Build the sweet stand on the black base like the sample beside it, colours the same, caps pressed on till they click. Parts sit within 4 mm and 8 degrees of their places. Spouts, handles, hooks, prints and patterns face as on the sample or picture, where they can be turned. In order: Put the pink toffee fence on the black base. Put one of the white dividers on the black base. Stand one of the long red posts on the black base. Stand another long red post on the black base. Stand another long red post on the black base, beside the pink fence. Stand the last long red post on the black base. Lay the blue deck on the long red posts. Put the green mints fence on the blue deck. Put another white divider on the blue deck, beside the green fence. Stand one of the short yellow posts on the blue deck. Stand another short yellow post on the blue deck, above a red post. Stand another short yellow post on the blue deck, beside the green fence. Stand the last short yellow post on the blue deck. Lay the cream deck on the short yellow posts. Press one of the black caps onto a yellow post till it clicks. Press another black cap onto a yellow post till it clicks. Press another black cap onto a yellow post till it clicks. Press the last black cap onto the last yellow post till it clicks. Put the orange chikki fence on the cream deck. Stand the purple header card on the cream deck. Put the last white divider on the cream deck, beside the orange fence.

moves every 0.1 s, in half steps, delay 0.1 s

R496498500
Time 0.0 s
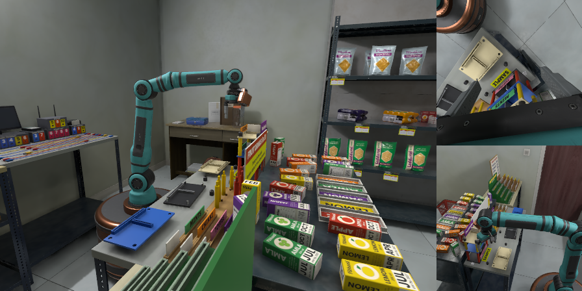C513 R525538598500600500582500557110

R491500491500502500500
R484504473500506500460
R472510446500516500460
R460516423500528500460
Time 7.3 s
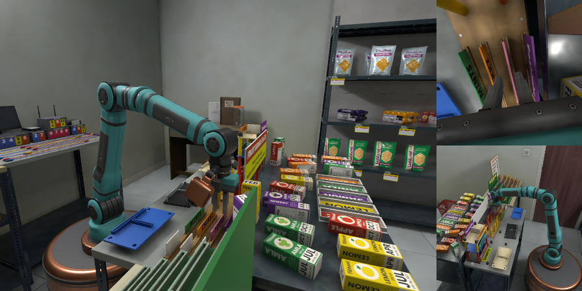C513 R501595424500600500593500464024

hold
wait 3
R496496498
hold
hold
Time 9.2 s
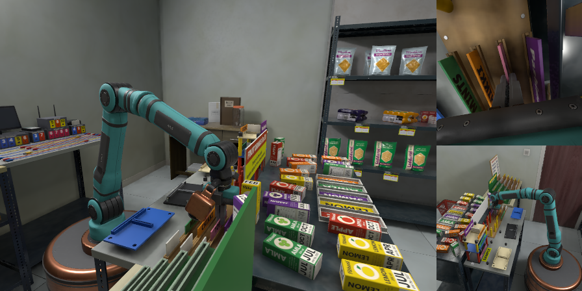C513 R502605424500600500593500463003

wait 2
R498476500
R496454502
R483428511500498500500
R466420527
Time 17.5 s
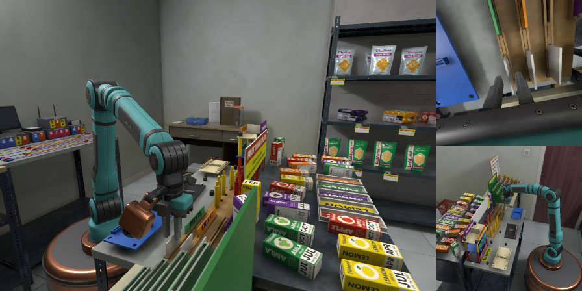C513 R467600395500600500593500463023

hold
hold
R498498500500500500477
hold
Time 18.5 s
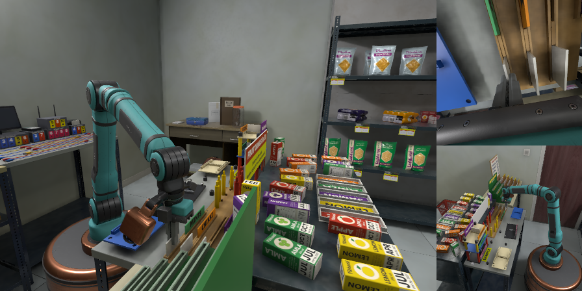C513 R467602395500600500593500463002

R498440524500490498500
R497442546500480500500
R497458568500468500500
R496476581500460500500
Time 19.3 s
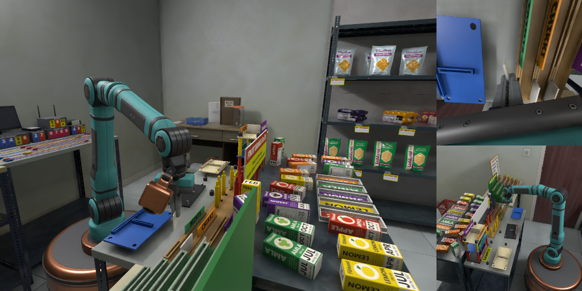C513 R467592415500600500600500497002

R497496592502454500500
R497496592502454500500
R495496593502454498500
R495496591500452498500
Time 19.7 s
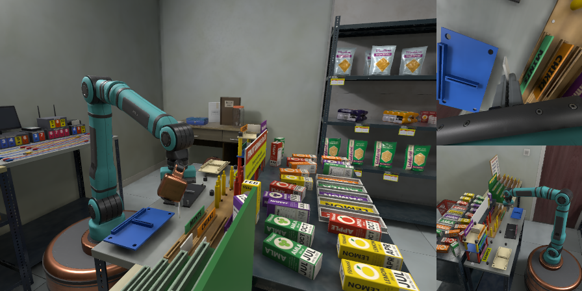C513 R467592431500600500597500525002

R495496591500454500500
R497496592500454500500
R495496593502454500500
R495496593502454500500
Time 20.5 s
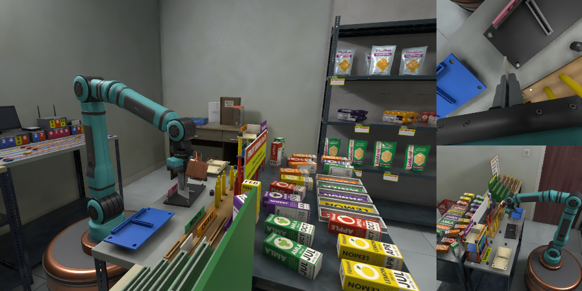C513 R466591463500600500568500573002

R495496593500454500500
R495496593500454500500
R497502588502454500500
R496508583502458500500
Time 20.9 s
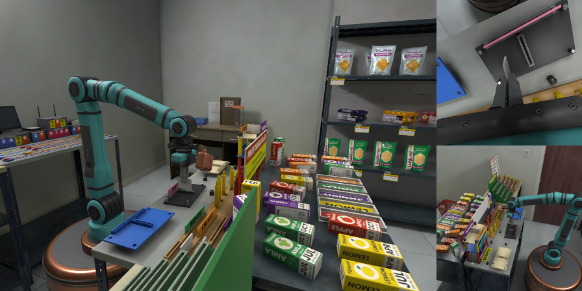C513 R466591479500600499545501589002

R497520564502468500500
R497528544502480500500
R498522522
R497512510
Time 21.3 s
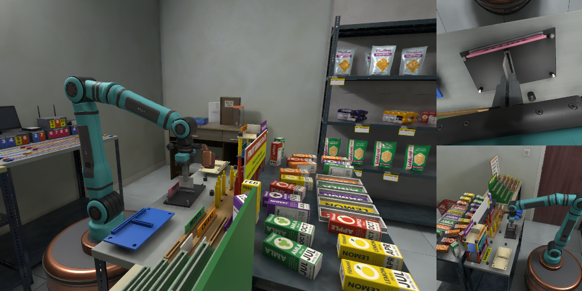C513 R466595490500600500528500596002

hold
hold
hold
R498504500
R498510500
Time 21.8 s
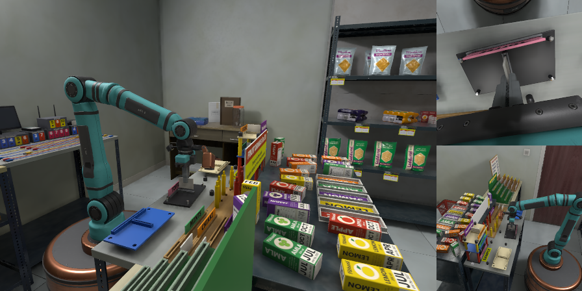C513 R465596490500600501527500596002

R498516502
R500518502
R498520502
R498520500
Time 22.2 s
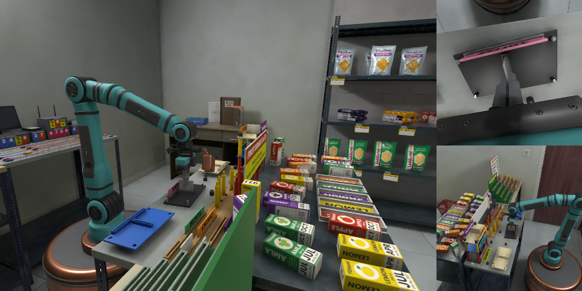C513 R465599490500600500527500596002

R498518502
hold
R498500502500500498500
hold
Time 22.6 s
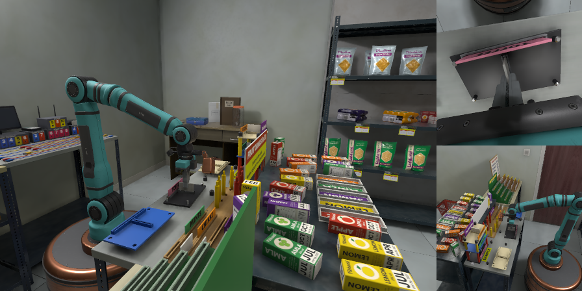C513 R465601490500600500527500596002

hold
R498498500500500500517
hold
hold
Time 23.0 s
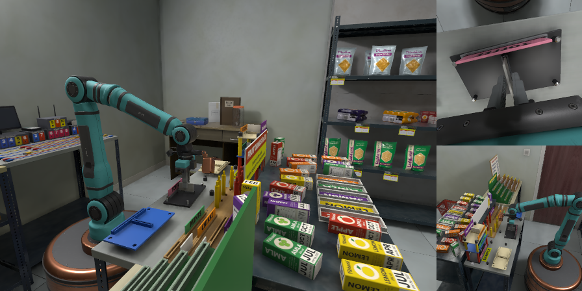C513 R465602490500600500527500596019

hold
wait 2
R498476502
R502454502500502498500
R516434499500510496500
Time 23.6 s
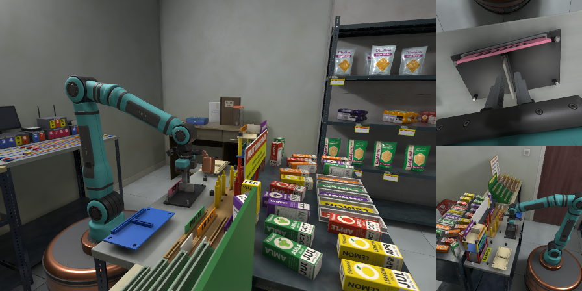C513 R465600490500600500527500596019

R534430495497522492500
R554436492495532488500
R566446491495538486500
R572454491493540484500
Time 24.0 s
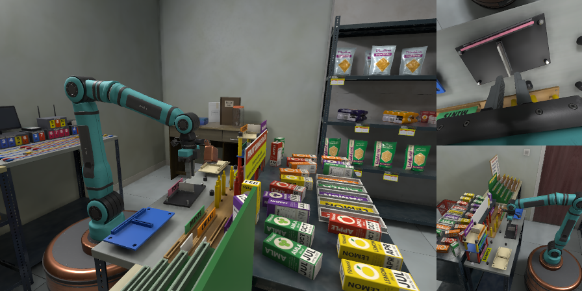C513 R472589489505600498540500592019

R573460491493542484500
R573460489491542485500
R573462489489542487523
R573464487489542487500
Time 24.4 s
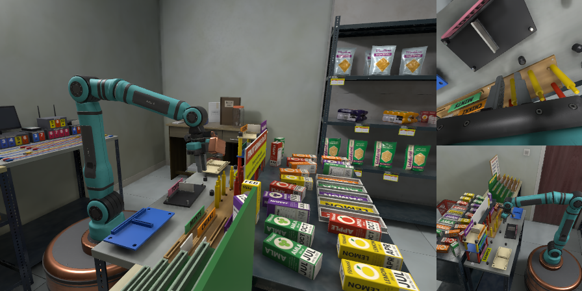C513 R485582487512599491562499579021

R573464489487542487500
R573464489487542489500
R573464489487542489500
R573464487487542491500
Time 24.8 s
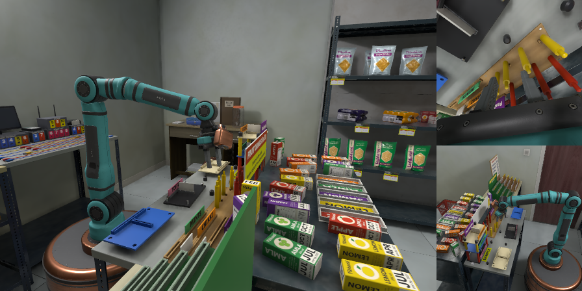C513 R498576485515597480580500561042

R571464487485542491500
R571466487483542491500
R571468487483540493500
R569472487483540493500
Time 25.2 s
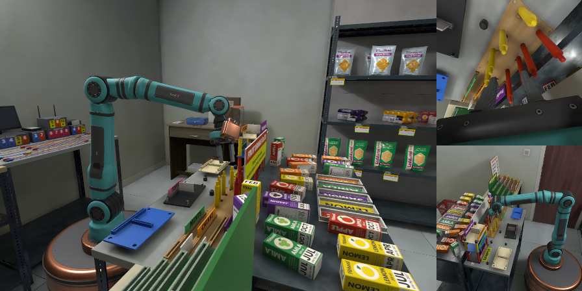C513 R511570482513594468592500538042

R565478487486538495500
R553490490490530497500
R540502493492518499500
R522508496496510498500
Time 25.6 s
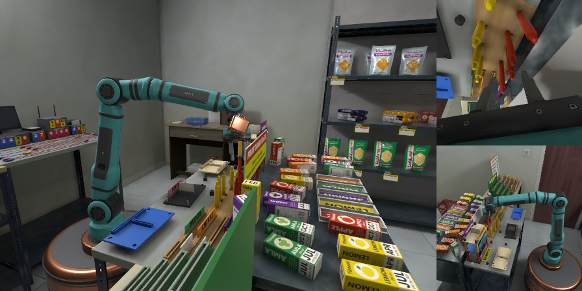C513 R522567480507591458598500518042

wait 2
R498496500
hold
R498500500
R496520500
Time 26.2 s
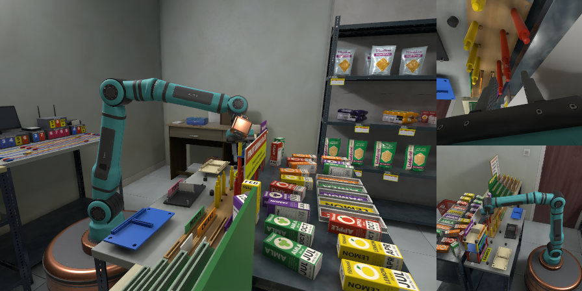C513 R525568480507590457599500515042

R496544500
R498572500
R498584500
R498578500
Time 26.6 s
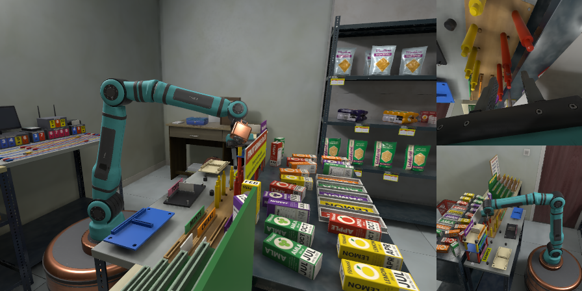C513 R525575480507590457599500515042

R496560500
R496534500
hold
hold
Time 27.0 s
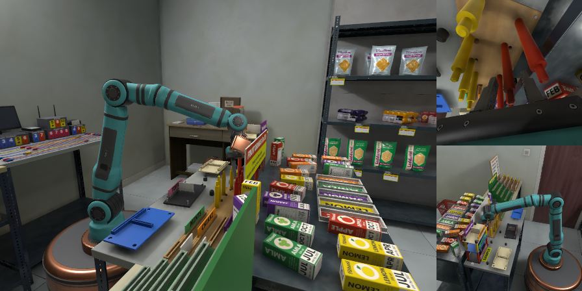C513 R524587480507590457599500515042

R498496500500500500460
R498496500500500500460
R498498500500500500461
hold
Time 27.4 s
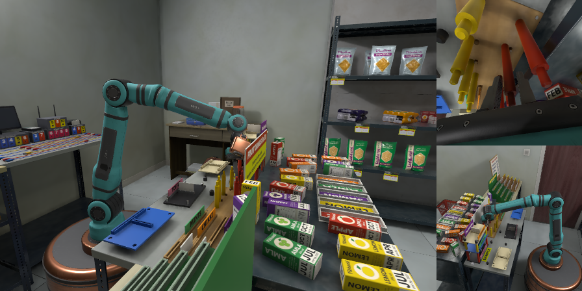C513 R524588479507590457599500515018

hold
hold
R498476500
R498452500
R498418500
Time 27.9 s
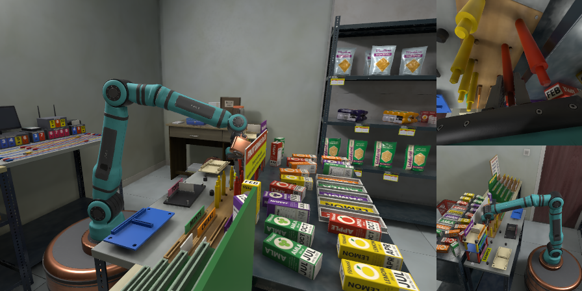C513 R525586479507590457599500515017

R494398504
R487382513
R474378526
R450404550
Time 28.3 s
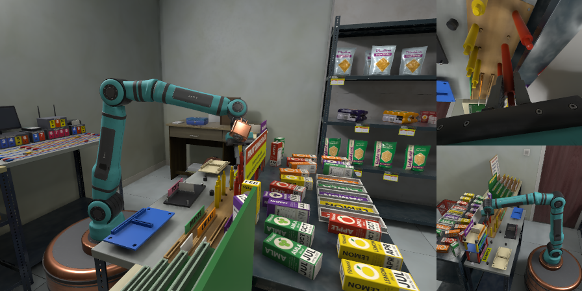C513 R524569481507590457599500515017

R427440574
R410484587
R402512589
R394530582
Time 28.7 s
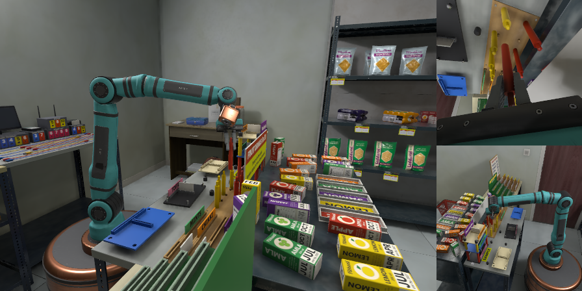C513 R512560493507590457599499515017

R387536577
R380536565
R376536555
R373534544
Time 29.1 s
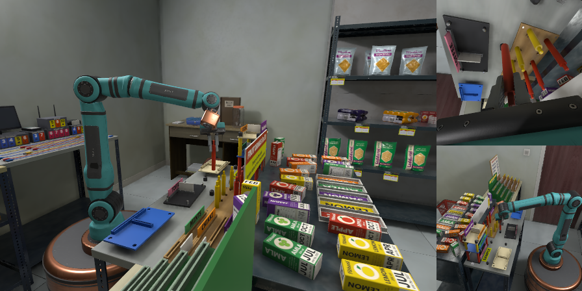C513 R493566506507590456599499515017

R370534534
R374538525
R383544521
R411546515
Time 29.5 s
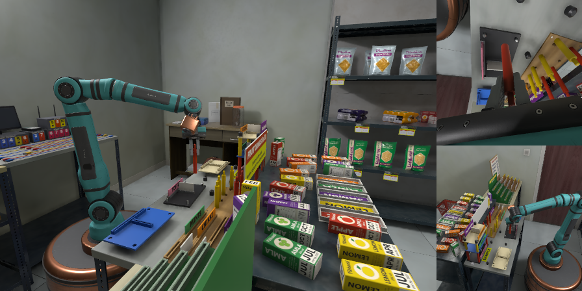C513 R471573512507590457599499515017

R442542508
R472528506
hold
R496502502
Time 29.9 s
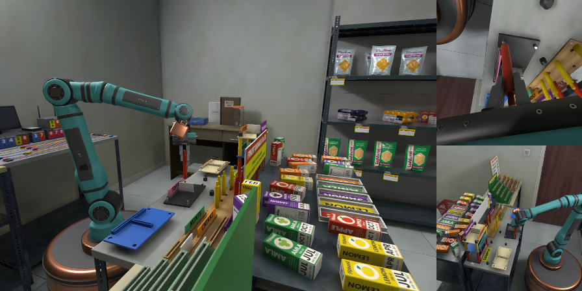C513 R461580514507590457599500515017

hold
hold
R498504500
R498512500498498500500
R498518500
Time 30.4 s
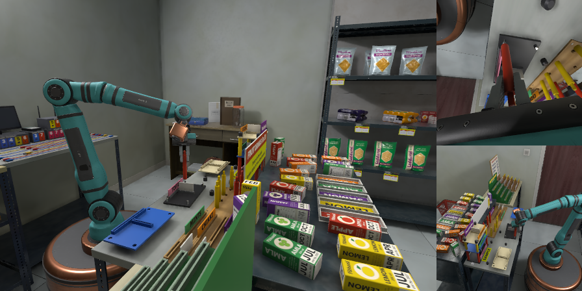C513 R461580514507590457599500515017

R498520502
R498524502
R500528500
R500534498502500500500
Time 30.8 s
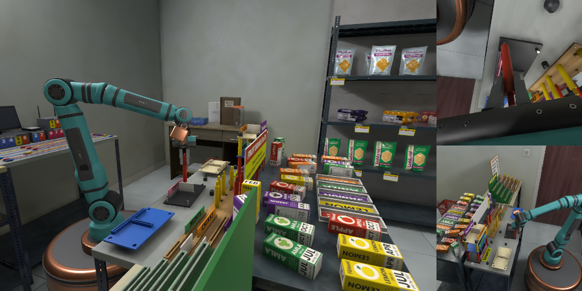C513 R461584514507590457599500516017

R500534498
R500524498502500500500
hold
R500522498
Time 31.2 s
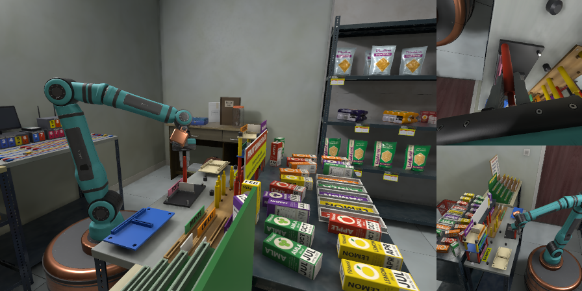C513 R461587514507590457599500516017

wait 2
R500510500
R498500500500500500517
R498498500
R498496500
hold
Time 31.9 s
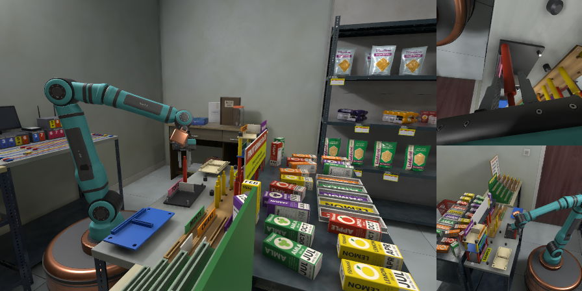C513 R461587514507590457599500516034

hold
hold
hold
R498476502
R498450502
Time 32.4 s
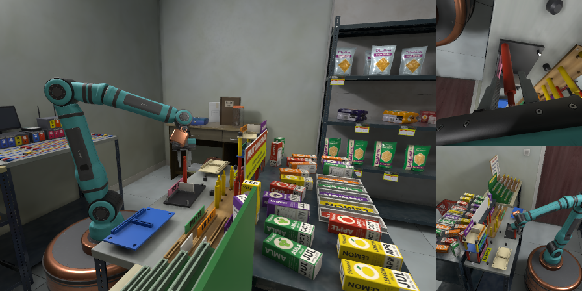C513 R461586514507590457599500516034

R500414500
R508394497498500500500
R545404487494492498500
R586430474488482497500
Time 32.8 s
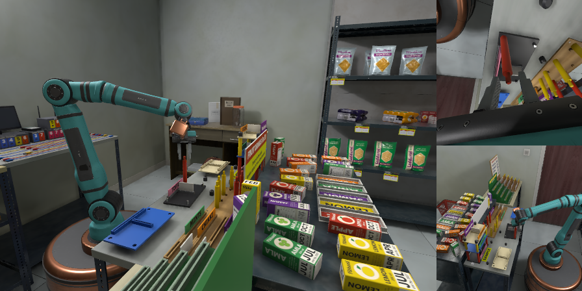C513 R461575513507590457599500516034

R620460463484476495500
R631478460482472495508
R635488460481472493500
R637492460481470493500
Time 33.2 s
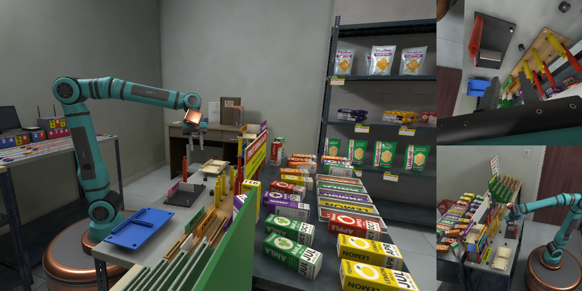C513 R479565508514586451596500528034

R637492460481470491500
R637492458481470489500
R637494458481472487500
R637494460481472487500
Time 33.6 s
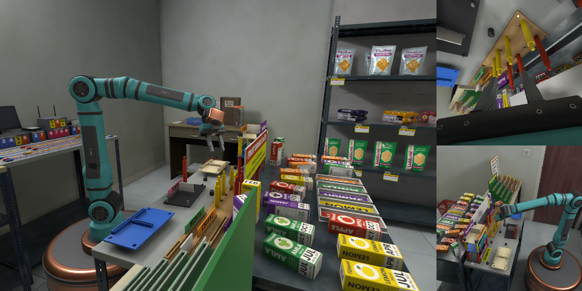C513 R503564500526580446590500544042

R634500462483472487500
R624508465485472489500
R596516473489478491500
R563524481493486492500
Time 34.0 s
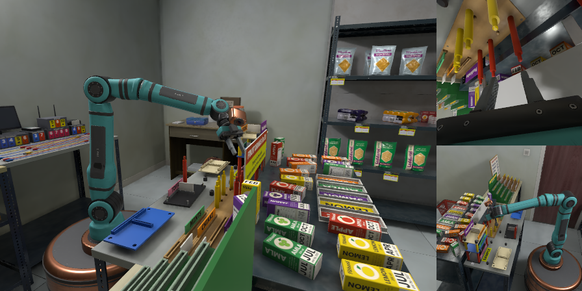C513 R526564493540573444582500558042

R531518492
hold
R502500500
hold
